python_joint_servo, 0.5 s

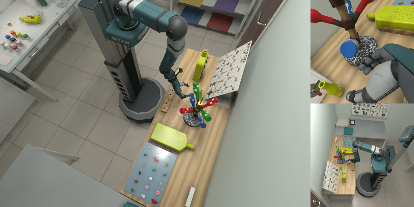R joints 16 78 119 -62 84, 501 -89 120, 67 43 -61, 25 -90 -36, 50, tips 15 14 125, 21 79 125, 5 79 125. Torso joints 858. Base. Camera 578 -659 1163, -21 34 -91, 91 42 -6
arm.servo_j([0.276, 1.354, 2.077, -1.082, 1.462])
arm.gripper.move(0.050)
arm.move_thumb(0.015, 0.014, 0.125)
arm.move_index(0.021, 0.079, 0.125)
arm.move_middle(0.005, 0.079, 0.125)
torso.move(0.858)
base.move(0.000, 0.000, 0.000)

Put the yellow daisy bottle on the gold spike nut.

arm.servo_j([0.197, 1.571, 1.784, -1.252, 1.149])
arm.move_index(0.021, 0.080, 0.125)
arm.move_middle(0.005, 0.079, 0.126)
